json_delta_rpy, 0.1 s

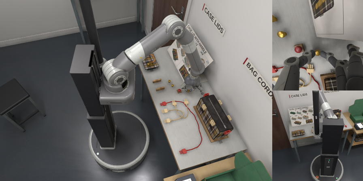R 579 169 856, 0 0 -100, 100 3 0, 13, tips 0 -19 176, 30 101 174, 0 17 177, -30 102 174. Base. Camera 189 -691 2164, -1 54 -84, 100 1 -1

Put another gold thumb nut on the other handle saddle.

{"arm": {"position": {"x": -0.4, "y": 0.1, "z": 8.0}, "grip": 0.00}}
